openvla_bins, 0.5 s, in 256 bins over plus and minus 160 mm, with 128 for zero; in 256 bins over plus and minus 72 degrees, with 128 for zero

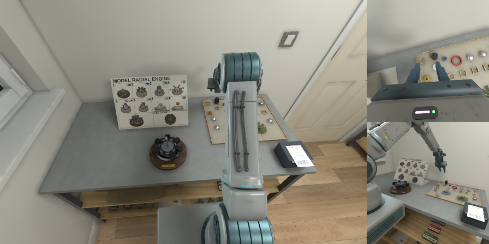R 193 -194 977, 6 12 99, 99 8 -7, 40. Base. Head -5 48. Camera 768, 0 -67 -74

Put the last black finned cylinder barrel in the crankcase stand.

149 149 182 140 129 128 94 128 128 128 128 128
